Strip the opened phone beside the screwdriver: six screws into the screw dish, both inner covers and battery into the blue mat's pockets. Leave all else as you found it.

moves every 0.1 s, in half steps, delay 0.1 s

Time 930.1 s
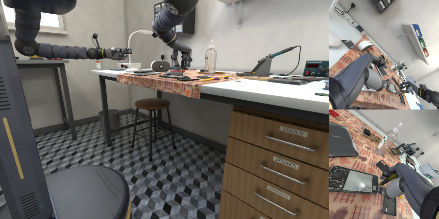C517 R521508468512599508591486539023t515528624i523565626m506566625r490540566l479539560e509459373 L441486520585500447447500415035t515478624i524428625m506428625r490460566l478461559e330483471

R499516502497572501500e460530577
R497516501497556501500e465520561
R500516500497532501500
R501516498497512501500
hold
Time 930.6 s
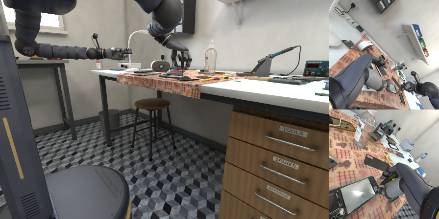C517 R520508469514599501599486491023t515528624i523565626m506566625r490540566l479539559e501465390 L441486520585500447447500415035t515478624i524428625m506428625r490460566l478461559e330483471

hold
hold
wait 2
Rt500505500i500494500m500495500
hold
Ri500494500m500495500
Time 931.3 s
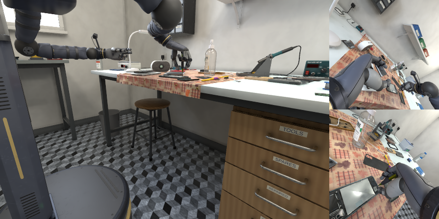C517 R521508469515599500598485490018t515530624i524563626m506563625r490540566l479539559e500465391 L441486520585500447447500415035t515478624i524428625m506428625r490460566l478461559e330483471

Rt500504500i500494500m500495500
Rt500504500m500495500
Rt500504500
R499516497t500501500i500497499m500499500
Rt500507498i499494498m500496498r500500499l500500499
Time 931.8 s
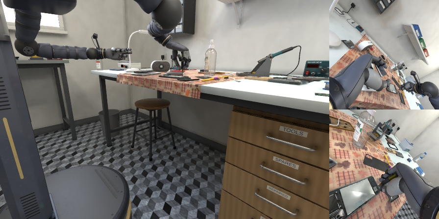C517 R521508469515599500598485490007t515535625i524557626m506557626r490540566l479539560e500465391 L442486520585500447447500415035t515478624i524428625m506428625r490460566l478461559e330483471

Rt501514495i498491496m499493496r500500497l501500497
Rt501516494i498490496m499491496
R501516498499496502500t501516494i498490496m499491496r500500497l501501497
R501516498499492502500t502517493i498489496m500491496r500500497l501500497
R500516496499486502500l500500498
R500516496499482502500r499500497l500500498
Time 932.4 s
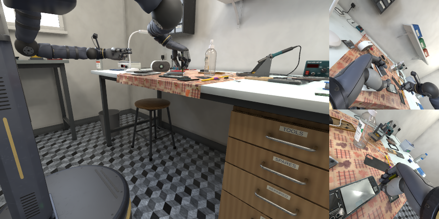C517 R521508469515599501599485493002t515537624i524554625m506555625r491540562l479540556e501465390 L441486520585500447447500415035t515478624i524428625m506428625r490460566l478461559e330483471

R502516497499478502500t502516494i497491497m500493497r499500497l500500498
R502516497499474502500
R499516497499468502500t501514495i497492497r500501498l500501498
R500516496499464502500t501513496i498493497m499494497
R500516496498462503500t501511497i498494498m500495498e520484458
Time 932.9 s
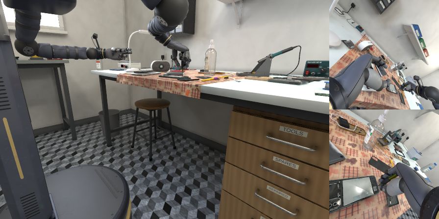C517 R521508468514599504598485515003t515537624i524554626m506555625r490540558l479540553e504464383 L441486520585500447447500415035t515478624i524428625m506428625r490460566l478461559e330483471

R500516496498458503500t501510497m500496498r500501499l500501499e521480456
R500518496499456502500t501509497i498494498e519482455
R502518494499456502500t501507497i498495498m500497498r500501499l500501499
R502516494499458502500t501506498i499496498m500497499r500502499
R500516496499458502500r500501500
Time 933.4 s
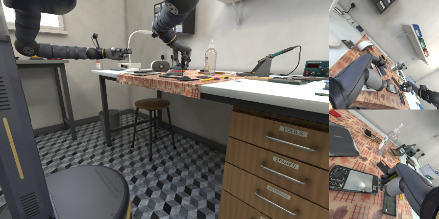C517 R521508468512599509585485551003t515537624i524554626m506556625r490541556l478541551e510458371 L441486519585500447447500415035t515478624i524428625m506428625r490460566l478461559e330483471

R502516497497456501500t501510497i498494498m500495498l500500501
R503516495497456501500t502514495i498492497m499493497
R502518494499458502500
R503518495499458502500i498492497m500494497r499501499l501500500e516468479
R503518495498458503500t502513496
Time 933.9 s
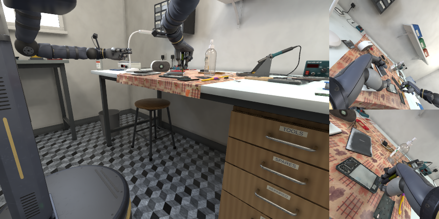C517 R521508468508599513558485580003t515537624i525554625m506555625r490542557l478542552e514452362 L441486520585500447447500415035t515478624i524428625m506428625r490460566l478461559e330483471

R503518495496458502500
R500518496497456501500
R500518496499456502500t501511496m499495497
R503518495498458503500i498493498m499495498
R502518497496460502500t502510497i498494498m500496498
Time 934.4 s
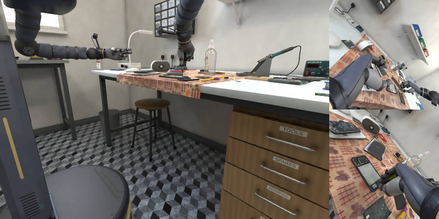C517 R521508468502599515521485597003t515537624i524554625m506556625r490543556l478542551e519441361 L442486520585500447447500415035t515478624i524428625m506428625r490460566l478461559e330483471

R502518497497462501500l500500499
R503518495497462501500t502509497
R503518495497462501500
R502518497499462502500t501509497
R502518497499462502500t501508497
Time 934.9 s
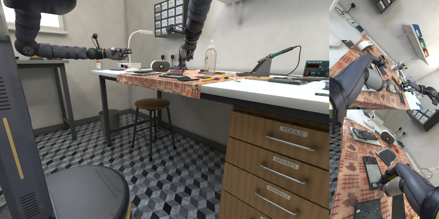C517 R521508468497599514485486598003t516537624i524554626m506556625r490543556l478542551e521434365 L441486520585500447447500415035t515478624i524428625m506428625r490460566l478461559e330483471

R502518497497464501500
R502518497497468501500
R501518498497472501500t501511497i498493497m500495498
R502516497498478499500t502513496i498492497
R500516496498482499500t502514495m499494497
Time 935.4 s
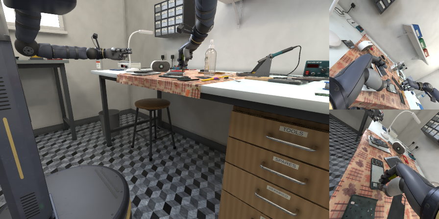C517 R522508468492599512456486589003t515536624i524554626m506556625r490543556l478542550e519440370 L441486520585500447447500415035t515478624i524428625m506428625r490460566l478461559e330483471

R500516496499486502500e497504515
R501516498499492502500t502512496m500495498
Rt502511496
hold
Ri498493497
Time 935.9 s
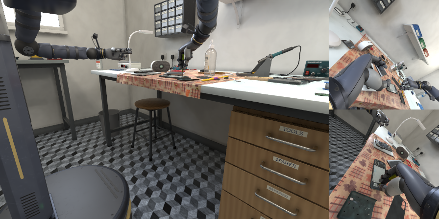C517 R522508468491599512447485584003t515537624i525554626m506556625r490543556l478542550e519440372 L442486520585500447447500415035t515478624i524428625m506428625r490460566l478461559e330483471

Rt502510497m500496498
hold
Rt501508498i498495499m500497499
Rt500503499i499498499m500499499
Rt500499500i500501500m500501500
Rt500498500i500502500m500502500
Rt500497500i500503500m500503500
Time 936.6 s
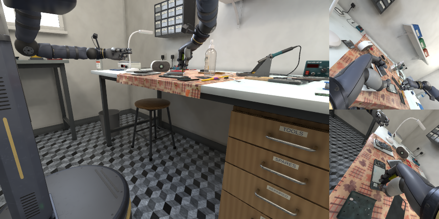C517 R522508468491599512447485584005t515535624i525554626m507556625r490543556l478542550e519440372 L442486520585500447447500415035t515478624i524428625m506428625r490460566l478461559e330483471

Rt500496500i500504500m500504500
Rt500493500i501511499m500509500r500498504l501499504
Rt500495500i499509500m500507500r500499503l500499503
Ri499506500m500504500r500498507l501498506
Rr500499504l500499503
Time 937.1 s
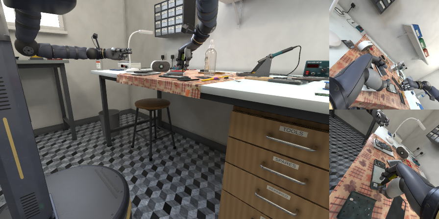C517 R522508468491599512447485584021t515529624i525564625m507565625r490542558l478541553e519440372 L441486520585500447447500415035t515478624i524428625m506428625r490460566l478461559e330483471

R500516496498502499500r500500504
R500516496498518499500r500500502l500500502
R500518496496536500500r500500502
R500518496496542500500r500500502
R499518497498540499500r500500502l501500502e509474479
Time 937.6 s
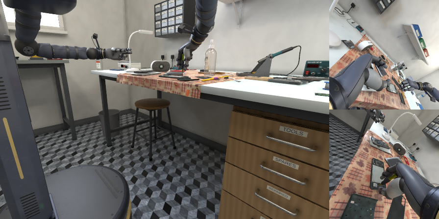C517 R522508468493599512459486590023t515528624i524566625m507566625r490541564l478539558e520439369 L441486520585500447447500415035t515478624i524428625m506428625r490460566l478461559e330483471

R498518496500540500500e512460489
R498518496497540501500r500499501e512456500
R499518494497536501500e507472504
R496518495499532502500e500498496
R496518495499530502500e492530483
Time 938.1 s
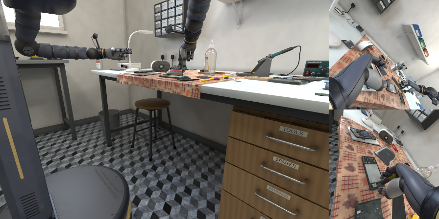C517 R521508468498599514495486599023t515528624i524566625m507566625r490540566l479539559e522429366 L441486520585500447447500415035t515478624i524428625m506428625r490460566l478461559e330483471

R498518496497532501500e485554479
R500518496497534501500e480564480
R499518497497544501500e474572485
R499518497497564501500e469576497
R500518500498578499500e468574517
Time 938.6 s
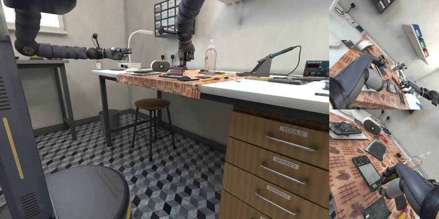C517 R521508468502599514528486595023t515528624i524566625m507566625r490540566l479539559e519441361 L442486519585500447447500415035t515478624i524428625m506428625r490460566l478461559e330483471

R500518500498582499500e469568537
R499518502498584499500e467562555
R499518502497584501500e464554570
R499518502497584501500e461548579
R499518502497584501500e458542587
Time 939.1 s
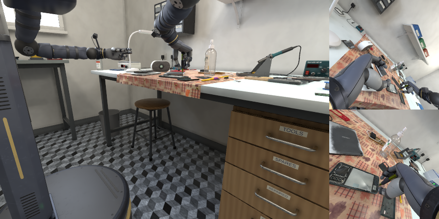C517 R521508468511599509585486550023t515528624i524566625m507566625r490540566l479539559e510457372 L441486520585500447447500415035t515478624i524428625m506428625r490460566l478461559e330483471

R499516502497576501500
R499516502497560501500
R498516499497538501500
R499516497497518501500
hold
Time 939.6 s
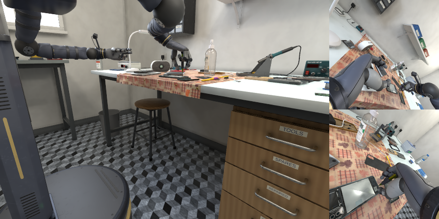C517 R521508469514599501599486492023t515528624i524566625m507566625r490540566l479539559e502464390 L441486520585500447447500415035t515478624i524428625m506428625r490460566l478461559e330483471

hold
hold
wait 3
Rt500504500i500495500m500495500
hold
Rt500504500i500494500m500495500
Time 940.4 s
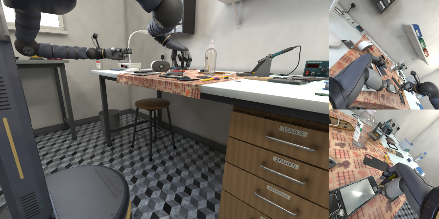C517 R521508469515599500598485490019t515529624i524563626m507563625r490540566l479539559e501464391 L441486520585500447447500415035t515478624i524428625m506428625r490460566l478461559e330483471

Rt500503500i500494500m500495500
Rt500503500i500495500m500495500
Rt500503500
Rt500504501m500499500
Rt500504500
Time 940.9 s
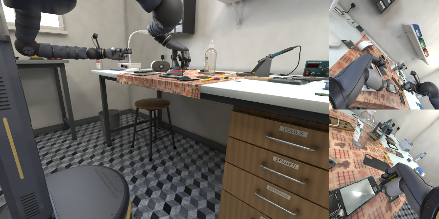C517 R521508469515599500598485490008t515534624i524557626m507558626r490540566l479539559e501464391 L442486520585500447447500415035t515478624i524428625m506428625r490460566l478461559e330483471

Rt500503499i499496499m500497499
Rt501509496i498493498m499493497r500500498l500500498
R501516498499496502500t502515494i498490496m499490495r500500497
R499516497499492502500l501500497
R500516496499486502500t502516494i498491496r500500497
R500516496499482502500t502517493r500500497l501501498
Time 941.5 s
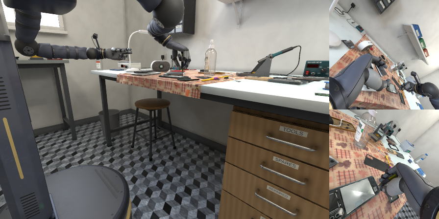C517 R521508469515599501599485494003t515537624i524555625m506555625r490540563l479539557e501464390 L442486520585500447447500415035t515478624i524428625m506428625r490460566l478461559e330483471

R499516497498478503500t501518493i498491496m500492496l501501498
R500516496498472503500i498490496r500500497l500500498
R500516496499468502500l500500498e518490464
R500516496499464502500e520486461
R500516496499462502500r500501497l500501498e518486457
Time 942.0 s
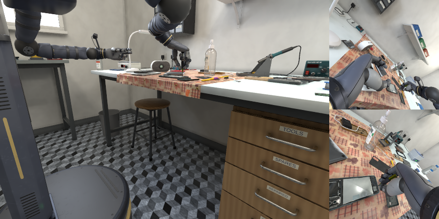C517 R521508468514599505597485519003t516537624i524555625m507555625r490540559l479540554e505462383 L441486520585500447447500415035t515478624i524428625m506428625r490460566l478461559e330483471

R500516496499460502500
R500516496499458502500
R500516496499456502500r500501499l500501499
R500516496499456502500
R500516496499456502500
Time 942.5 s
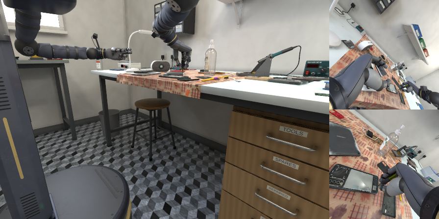C517 R521508468512599510583485554003t516537624i524555625m507555625r490541557l478541552e510457371 L441486520585500447447500415035t515478624i524428625m506428625r490460566l478461559e330483471

R502516494497456501500m499492497r500501499l500500499
R502516494497458501500e517470470
R503516495499458502500
R503516495498458503500
R503518495496458502500t500516494i498491497r499501500
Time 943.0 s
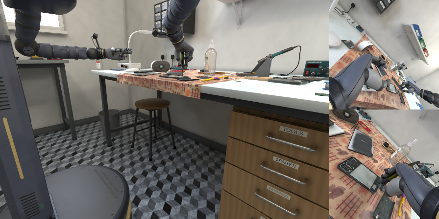C517 R521508468507599513554485583003t516537624i524555625m506555625r490542556l478542551e515450363 L441486520585500447447500415035t515478624i524428625m506428625r490460566l478461559e330483471

R503518495497456501500
R502518494499456502500
R502518494498458503500t500514495i497493497m500493497
R503518495496458502500t500513496m500494497
R502518497497460501500t500512496i498494498
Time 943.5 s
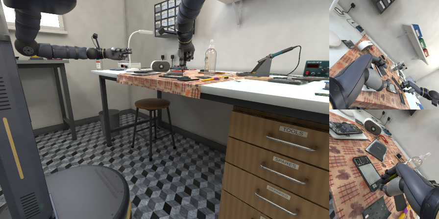C517 R521508468501599515517485597003t515537624i524554625m506555625r489543556l478542551e519440361 L442486519585500447447500415035t515478624i524428625m506428625r490460566l478461559e330483471

R503518495497464501500e510472518
R504518493497464501500t500512496i499494498e501496513
R505518496497462501500t500511497m500495498
R504518498497462501500t500510497
R502518497497462501500t500509497i498495498
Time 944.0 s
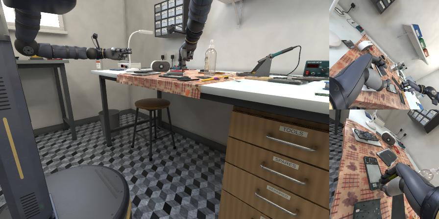C517 R521508468496599514483486597003t515537624i524554625m506555625r489543556l478542551e521434365 L441486519585500447447500415035t515478624i524428625m506428625r490460566l478461559e330483471

R502518497497464501500t500508497m500496498
R502518497499468502500t500507497i499496498
R502518497500472500500
R502516497498476499500t500510497i499495498
R499516497497480501500t500515495i498493498m499493497
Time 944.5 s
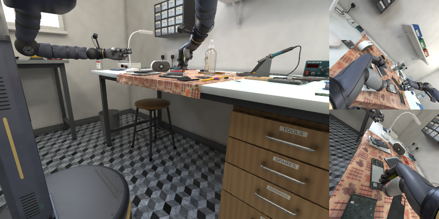C517 R522508468492599513455485588004t515536624i524554625m507555625r489543556l478542551e519440369 L442486520585500447447500415035t515478624i524428625m506428625r490460566l478461559e330483471

R501516498497486501500t501517494i497491497m499492496
R499516497497492501500t501518494m499491496
Rt501516494
Rt501515495i498492497m500493497
Rt500513495i498493497m500494497
Rt500511496i499494498m500495498
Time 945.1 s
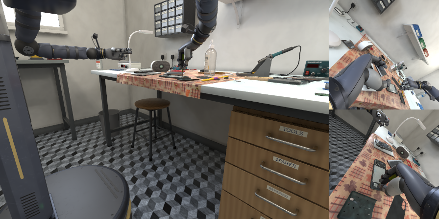C517 R522508468491599512447485584002t515537624i524554625m506555625r489543556l478542551e519441372 L442486520585500447447500415035t515478624i524428625m506428625r490460566l478461559e330483471

Rt500510497
Rt500508498i499496499m500496499
Rt500503499i499499499m500498499
Rt500499500i499501500m500501500
Rt500498500i500502500m500502500
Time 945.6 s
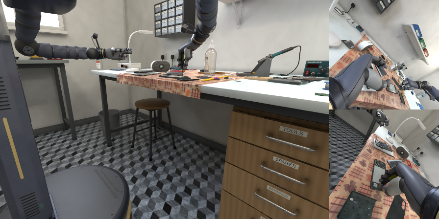C517 R522508468491599512447485584004t515536624i524554626m506555626r489543556l478542551e519441372 L442486520585500447447500415035t515478624i524428625m506428625r490460566l478461559e330483471

Rt500497500i500503500m500503500
Rt500496500i500504500m500504500
Rt500493500i500510500m500510500r500500503l500499501
Rt500495500m500508500r500499504l501498505
Ri500506500r501496505l501499504
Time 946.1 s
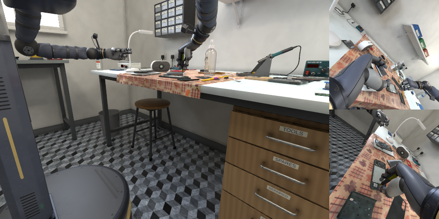C517 R521508468491599512447485584015t515531624i524560626m506561625r489543556l478541551e519441372 L441486520585500447447500415035t515478624i524428625m506428625r490460566l478461559e330483471

Rm501501500r500498505l501498504
R502516497498502499500r500500504l501499505
R500518496498516499500r500501503
R500518496498534499500r500500502e506490473
R499518494497542501500r500500502e508478472
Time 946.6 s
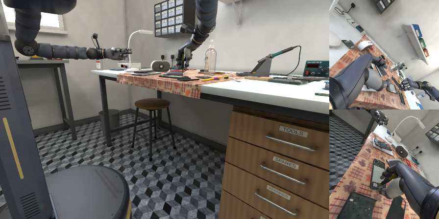C517 R522508468492599512452485586023t515528624i524566626m507566625r490541564l479539558e519441371 L442486520585500447447500415035t515478624i524428625m506428625r490460566l478461559e330483471

R500518496497542501500e510470480
R500518496498540499500r500500501
R498518496498540499500
R496518495497538501500e507472500
R496518495499534502500e500500493
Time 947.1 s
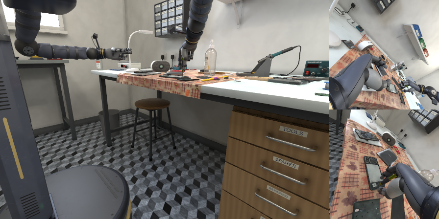C517 R522508468498599514488486598023t515528624i524566626m507566625r490541566l479539559e522431366 L441486520585500447447500415035t515478624i524428625m506428625r490460566l478461559e330483471

R498518496499532502500e490534482
R498518496497532501500e484554478
R500518496497534501500e478564479
R499518497497550501500
R499518497497568501500
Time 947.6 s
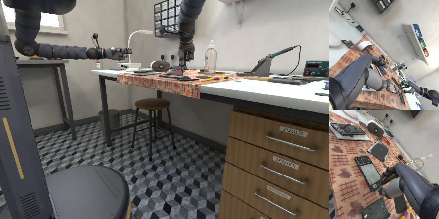C517 R521508468501599515519485597023t515528624i524566626m507566625r490541566l479539559e519439361 L441486519585500447447500415035t515478624i524428625m506428625r490460566l478461559e330483471

R500518500498580499500
R500518500498584499500
R499518502499584502500e468558558
R499518502499584502500e468548572
R499518502497584501500e461546582
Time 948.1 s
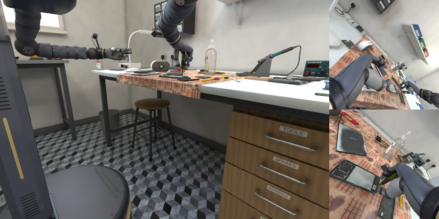C517 R521508468510599511579486560023t515528624i524566626m507566625r490541566l479539559e511456368 L441486519585500447447500415035t515478624i524428625m506428625r490460566l478461559e330483471

R499516502497582501500e455540588
R497516501497572501500e458530580
R497518501497558501500e466520564
R500516500497534501500e477512540
R501516498497514501500
